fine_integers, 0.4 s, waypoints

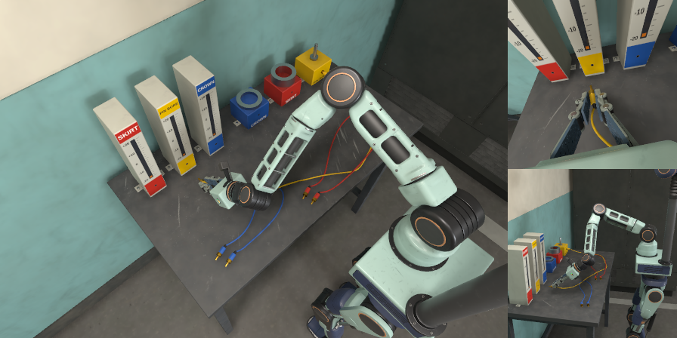R 603 261 72, 76 9 -64, 12 -99 0, 13. Base. Camera 83 503 1054, 40 -34 -85, -66 -75 -1
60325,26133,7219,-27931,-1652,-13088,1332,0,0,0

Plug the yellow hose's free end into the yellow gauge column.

63394,26256,6868,-28361,-68,-13341,0,12,0,2
